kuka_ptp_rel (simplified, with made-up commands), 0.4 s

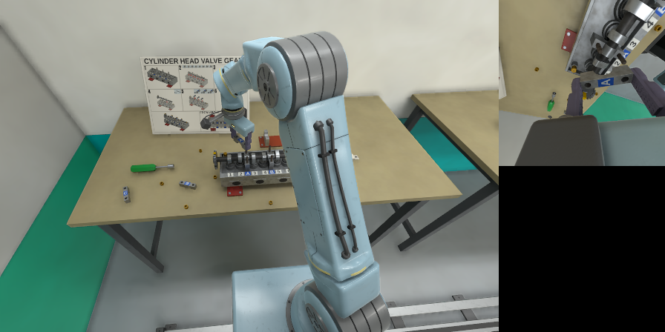R joints -21 32 -2 92 -16 65 54, 566 183 183, 0 0 -100, -80 -59 -1, 62. Torso joints 489. Base. Camera 17 178 672, 64 -5 -76, -8 -100 0

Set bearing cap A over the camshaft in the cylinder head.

PTP_REL {A1 -1.47, A2 -1.47, A3 -4.37, A4 1.60, A5 2.57, A6 -0.07, A7 12.38}
GRIP(52.5)
